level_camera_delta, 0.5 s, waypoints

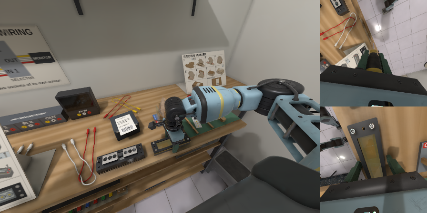R 51 456 286, 0 100 -1, -34 1 94, 73. L -381 212 18, 0 100 1, -24 1 -97, 29. Base. Head -21 39. Camera 471, 0 63 77, 100 0 0

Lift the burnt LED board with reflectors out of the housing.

R500487500500500500502 L500500500500500500471 B500500500
